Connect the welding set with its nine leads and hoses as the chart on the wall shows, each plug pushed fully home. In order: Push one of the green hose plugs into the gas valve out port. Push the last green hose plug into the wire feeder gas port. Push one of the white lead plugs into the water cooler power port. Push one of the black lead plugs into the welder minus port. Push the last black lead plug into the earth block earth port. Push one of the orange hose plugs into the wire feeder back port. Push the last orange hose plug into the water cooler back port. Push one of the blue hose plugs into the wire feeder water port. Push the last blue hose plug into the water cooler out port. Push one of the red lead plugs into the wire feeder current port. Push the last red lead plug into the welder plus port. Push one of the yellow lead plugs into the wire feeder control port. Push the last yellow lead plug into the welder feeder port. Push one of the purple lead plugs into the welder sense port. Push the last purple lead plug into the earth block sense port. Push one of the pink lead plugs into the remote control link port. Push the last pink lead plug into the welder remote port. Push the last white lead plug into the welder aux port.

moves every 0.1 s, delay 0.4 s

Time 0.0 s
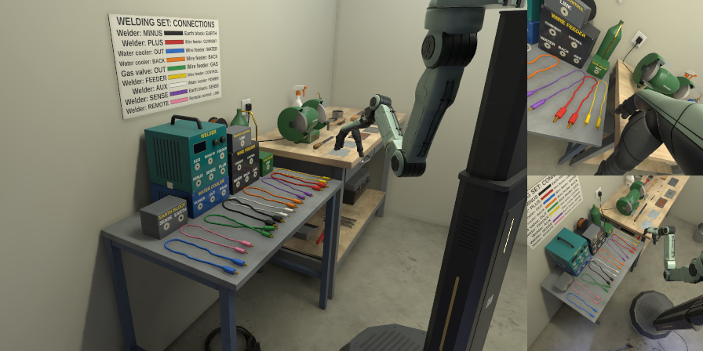C522 R599626645500600500437500578115t519487648i527625649m505626650r484626645e627608548

hold
Rm500498500
Ri497500500m500477498r500488501
Ri495500500m501448482r500451492
Ri493500499m502436455r502430465
Rm502453450r503440438
Rm502480464r504472445
Rm501495486
Rm500498492r500500491
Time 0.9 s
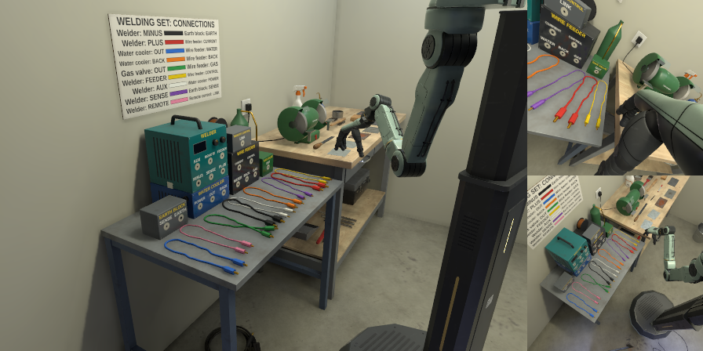C522 R599626645500600500437500578092t519487648i522623649m506573630r483576636e627608548

Ri500501500m500500494
R497500496t500503501i500497500
R492501490499499500500t500507501i500494500
R483503480498498500500t500510501i500491500
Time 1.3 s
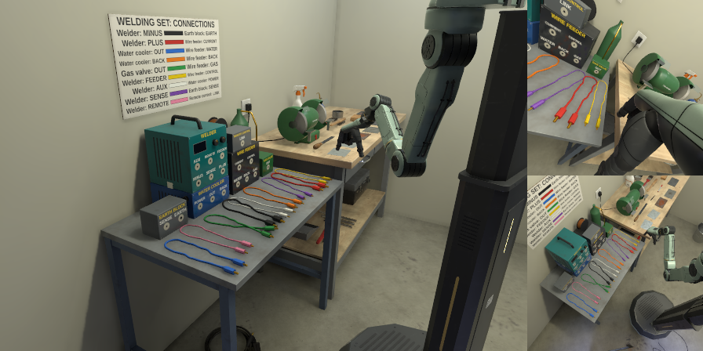C522 R599626645500600500437500578080t520487647i520621650m508552594r487548581e627608548

R474504470498497500500t500511500i500490500
R466505461497496500500t500510500i500490500
R460507454496495500500t500510500i500489498
R456508451496494500500t500510500i500489492
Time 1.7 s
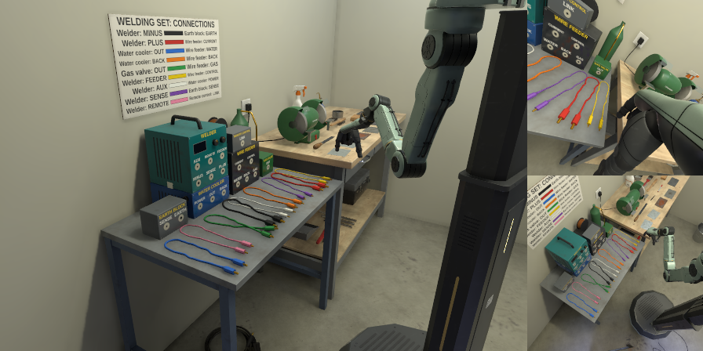C522 R595627641500600499436501577070t520494649i520614650m508553589r487548580e627609545

R455508452496494499500t500510495i500492491
R453508455495494499500t500511488i500496492
R451509456495493500500t501510492i500497499r500500499
R451509457495493500500t501514502i502486495m500500497r500500497
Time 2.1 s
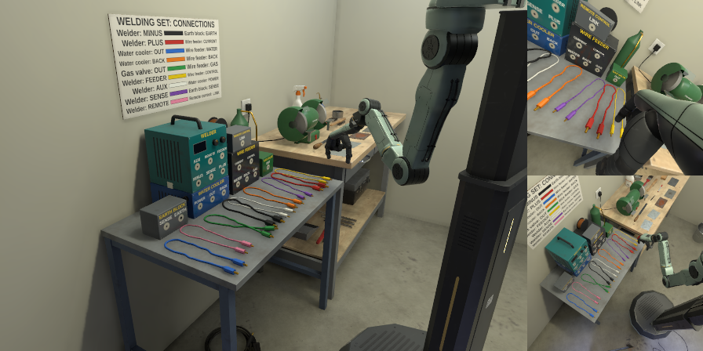C522 R578630622501600494431505572050t520507649i520599647m508553589r487548580e624611534

R451509456495494500500t500499500i500499497m500499500r500500499
R453510455495494500500t500502496i499500500
R457512454495493500500t500509492i500496501m500500498r500501498
R465516456495494500500t500498495i500503499m500500501r500500501
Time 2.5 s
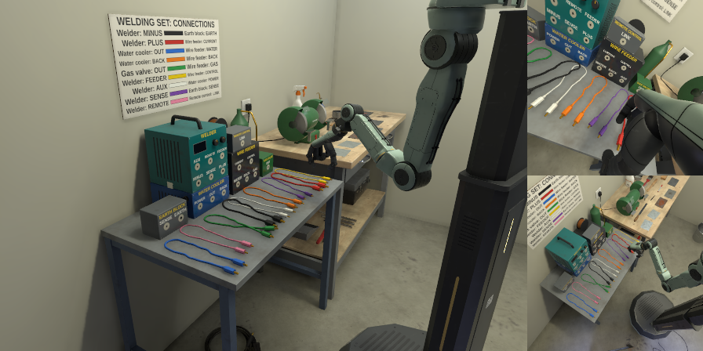C522 R556634603504599488424511564032t520521641i521591640m508553589r487548579e622612529

R473521460496495501500t500500501i501498498m500500499r499500500
R482525469497497501500t500504501i501494497m500500497r500500498
R490527480497498501500t500496499i500504499m500500501r500500501
R496524490i499507500
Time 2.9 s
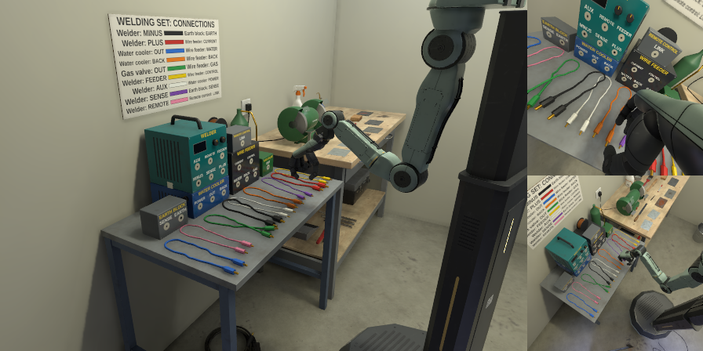C522 R537639583507598482419516556023t521527636i521587639m508552587r487549578e620612527

R499518497t500492498
R500510500500500500500
R500504501
hold
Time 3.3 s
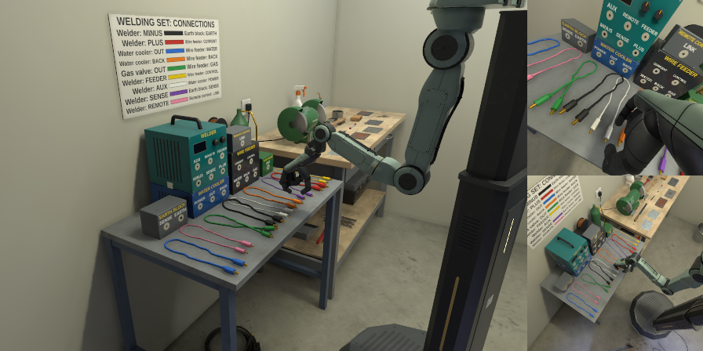C522 R531650573507598479417517552030t521522636i521591637m508552589r487548579e622612524

R500500500
hold
hold
R499508498
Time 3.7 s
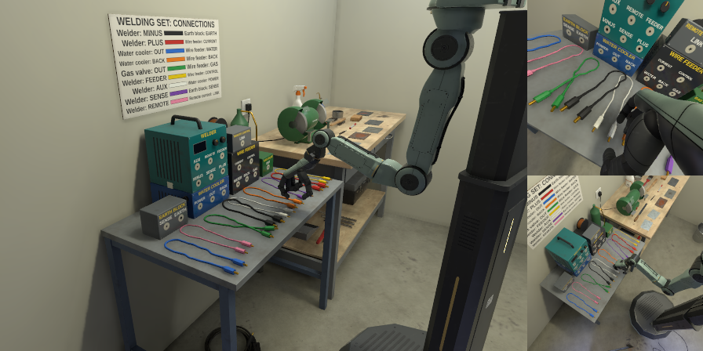C522 R531653573507598479417518552035t521519635i520594637m508552589r487548579e622612524

R498517496
R498525494
R498527493
R499523495
R500517498
R500511499
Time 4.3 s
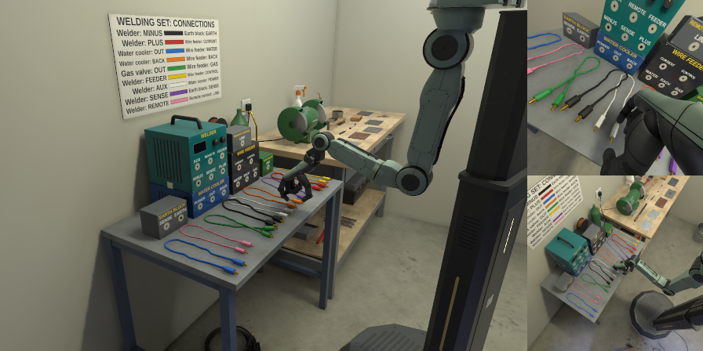C522 R531658572508597479417518552035t521519635i520594637m508552589r487548580e623612523

R500507500
R501503503
R503501505
R505500508
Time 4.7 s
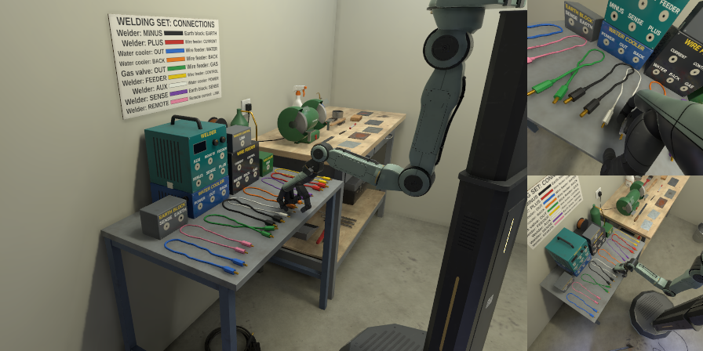C522 R530667570508597479417518552035t521519635i520594637m508552589r487548580e625612522

R506500510
R507499512
R507498512
R505491509
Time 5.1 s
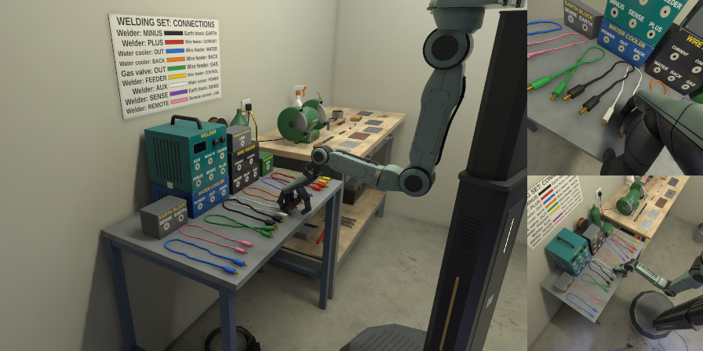C522 R531668572507598479417517552035t521519635i520594637m508552589r487548580e625612522

R502484504
R501481501
R500483499
R499490499
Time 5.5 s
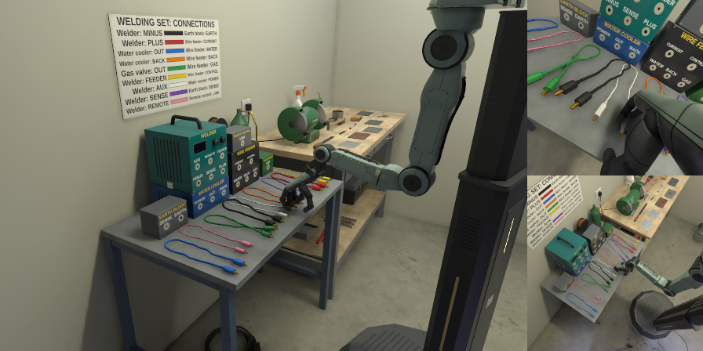C522 R534667576507597479417518552035t521519635i520594637m508552589r487548580e624612522

hold
R500499500
hold
hold
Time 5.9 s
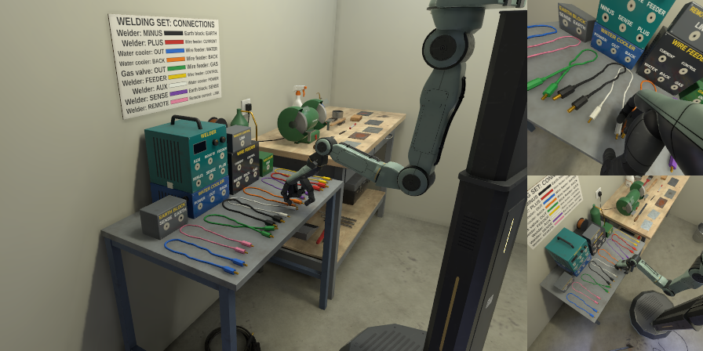C522 R534660577507598479417517553035t521519635i520594637m508552589r487548580e624612523

hold
R497496501
R494492500
R490485500
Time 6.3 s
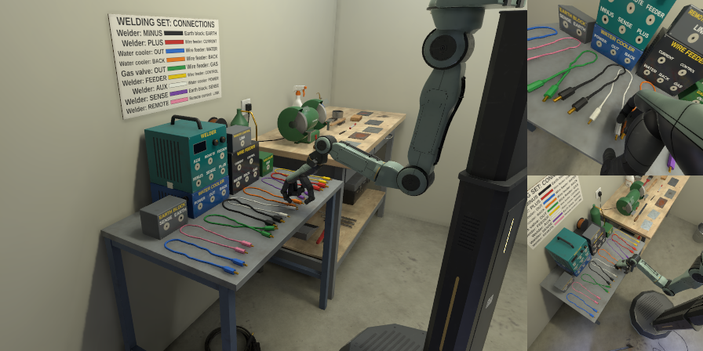C522 R534660577507598479417518552035t521519635i520594637m508552589r487548580e624612523

R486480500
R485478499
R485479499
R489484500
R492489500
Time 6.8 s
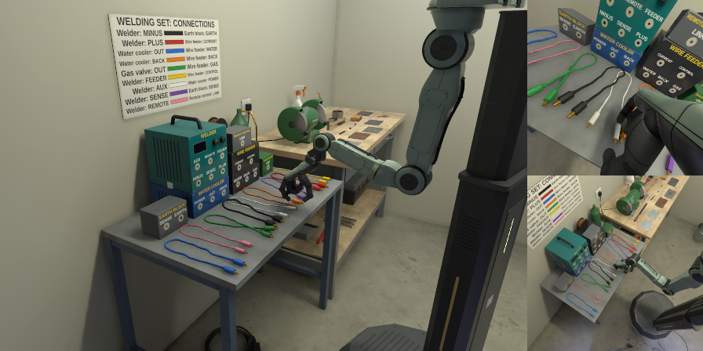C522 R531655577507598479417517553035t521519635i520594637m508552589r487548580e620612525

R497495500
hold
hold
hold
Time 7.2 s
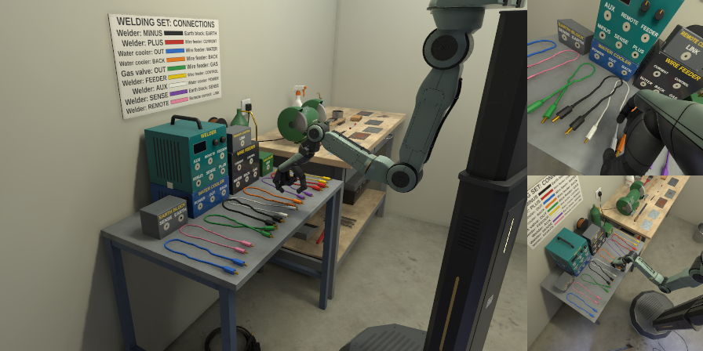C522 R525647577507598479417517553035t521519635i520594637m508552589r487548580e615611528

hold
Rt500499501i500501501
Rt501494507i499508508
Rt502483512i498520512
Rt500475511i499526509
Rt496477505i501521503
Rt498486500
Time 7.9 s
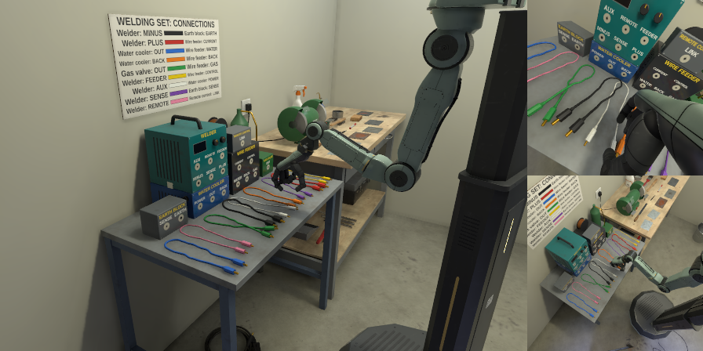C522 R525646577507598479417517552036t521518636i520595638m508552589r487548580e615611529

Rt499494499
hold
hold
R500502496500501500500t500506501i499498501
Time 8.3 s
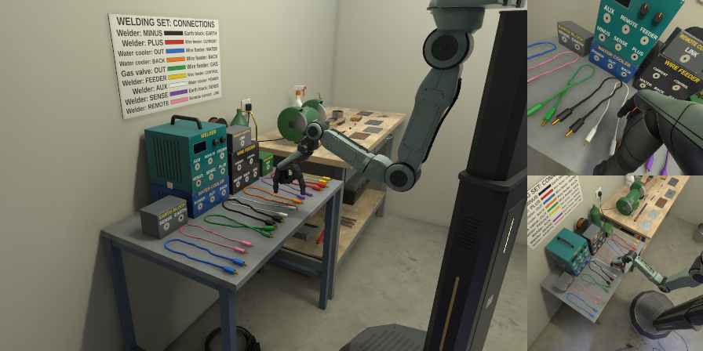C522 R525646577507598479417518552078t519491648i519624649m508552589r487548580e615611529

R500504490500503500500t500509501i499495501
R500507483500506500500t500511501i500491501
R501509476500508500500t500511500i500490500
R501510474500509500500t500511500i500490500
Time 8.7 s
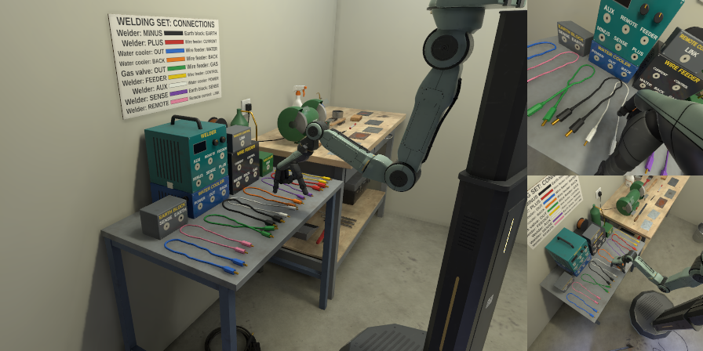C522 R525646576507598479417518553080t519489648i520623649m508552589r487548580e615611528

R501510476500508500500t500511500i500490500
R501508481500506500500t500510500i500490500
R501506488500504501500t500511500i500489500
R500502494500502501500t500509500i500490500
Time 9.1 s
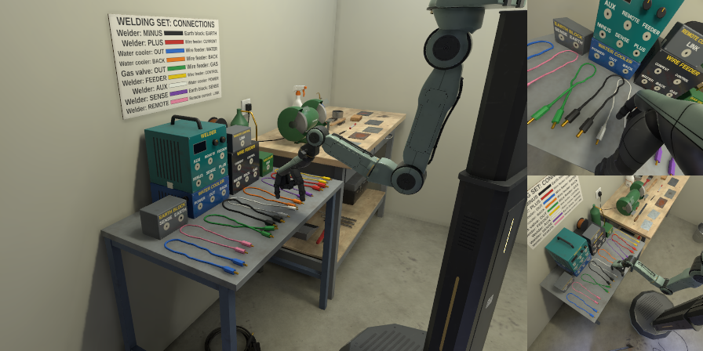C522 R525650567505598478424518562059t520503649i520610650m508552589r487548580e620612523

Rt500508500i501491500m500500499r500500499
R500500500t500498500i500499500m500501500r500500501
Rt500499500i500499500
Rt500500499m500500501r500500501
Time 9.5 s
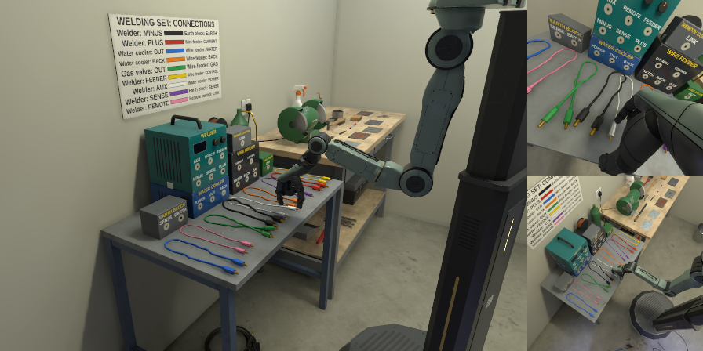C522 R525653561503598479428517567039t520516649i520597650m508552589r487548580e624612521

Rt500502500
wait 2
R498508498
R496516496
R496520494
R496522494
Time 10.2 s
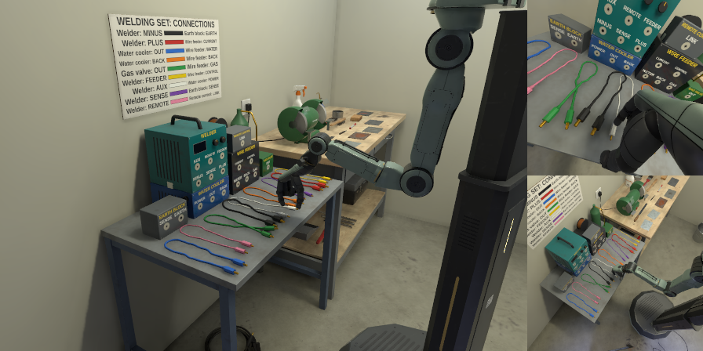C522 R525653561503598478428517567035t520518649i520594650m508552590r487548580e624612521

R497519497
R499513499
R500507500500501500500
R500505500
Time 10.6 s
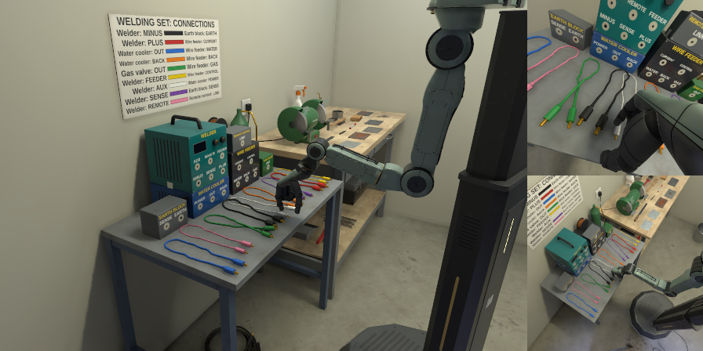C522 R523660559503598478428517567035t520518649i520594650m508552590r487548580e624612520

R497502498
R496500495
R494500493
R493500491
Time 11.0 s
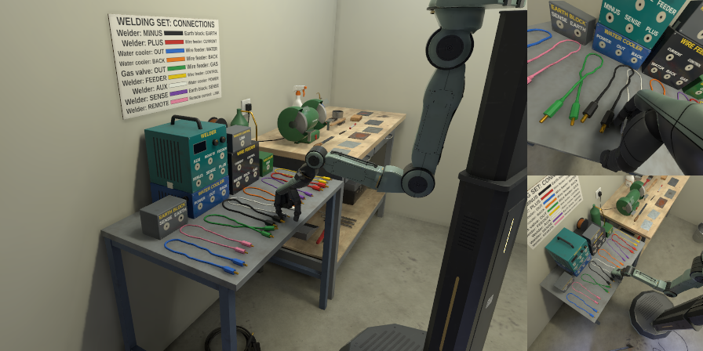C522 R523665559503598478428517567035t520518649i520594650m508552590r487548580e625612520

R492499490
R492498491
R494490494
R498482498
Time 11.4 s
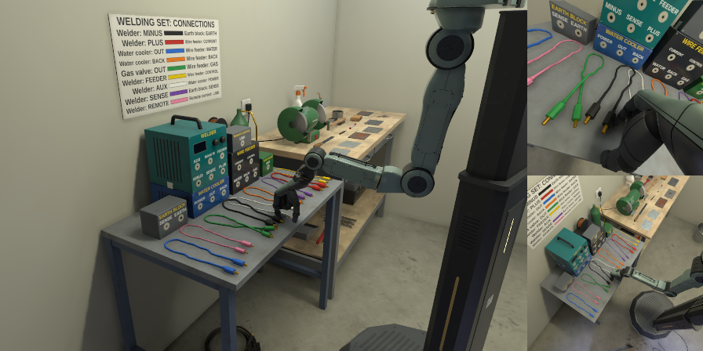C522 R520665556503598478428517568035t520518649i520594650m508552590r487548580e623612521

R500481500
R501484501
R500491500
R500497500
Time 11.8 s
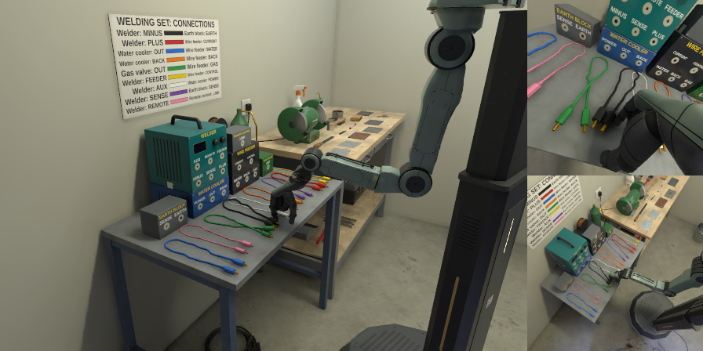C522 R517662553503598478428517568035t520518649i520594650m508552590r487548580e622612521

hold
hold
hold
R495496497502499502500
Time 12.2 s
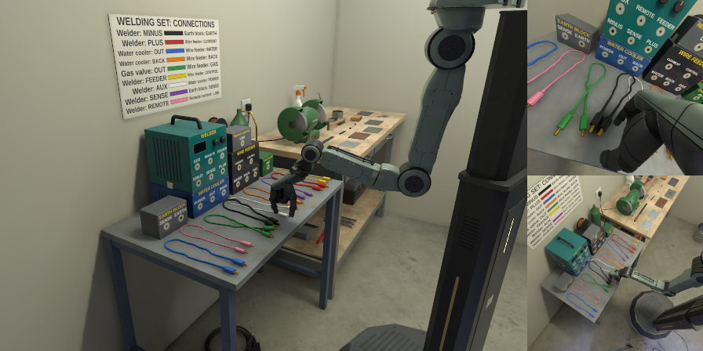C522 R518657553503598478428517568035t520518649i520594650m508552590r487548580e621612521

R488491493504498505500
R480483488507497509500
R474479485510496512500
R472482483510496513500
R473490484509496512500
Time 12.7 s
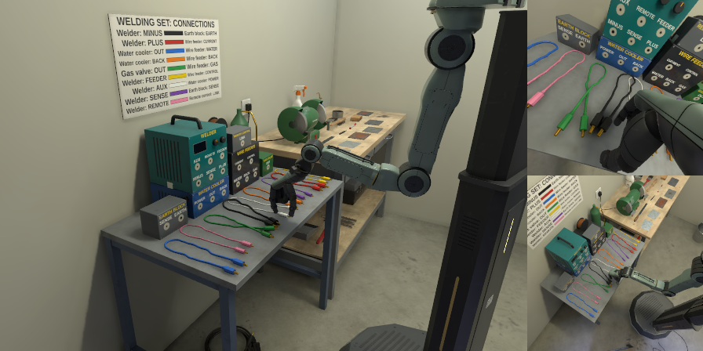C522 R516655553501598480427514567035t520518649i520594650m508552590r487548580e621612521

R480502488507497509500
R488512493504499506500
R495514497502500504500
R499512500
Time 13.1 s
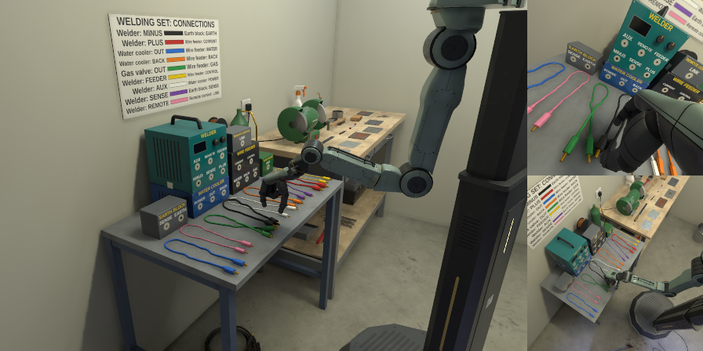C522 R504648547485599494423492563035t520518649i520594650m508552590r487548580e621612520

R501507501
hold
R501501500
hold
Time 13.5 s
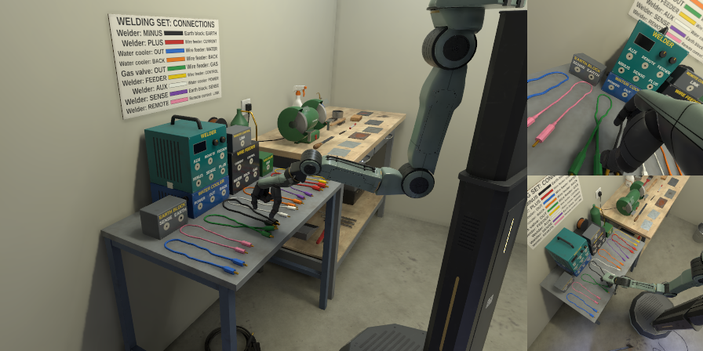C522 R498652545478598500423483561035t520518649i520594650m508552590r487548580e622612519

hold
R500500500
hold
hold
R498508498
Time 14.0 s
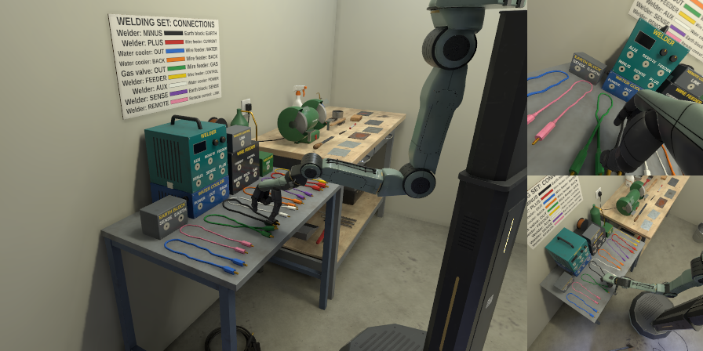C522 R499653545478597500423482561035t520518649i520594650m508552590r487548580e623612519

R496517495
R495521494
R496520495
R498516497
R499512499
R499507500
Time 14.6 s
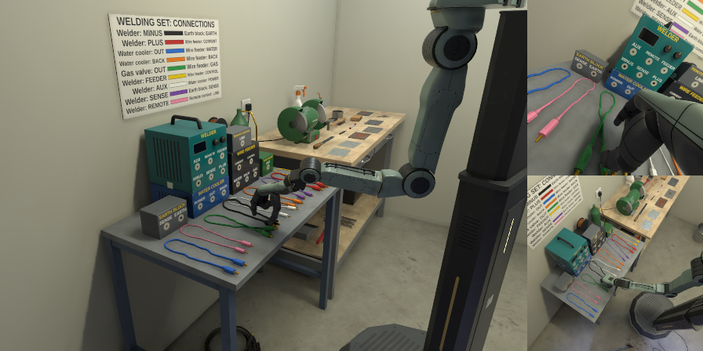C522 R497659543478598500423482561035t520518649i520594650m508552590r487548580e622612519

R498502498
R497500495
R495500493
R493500490
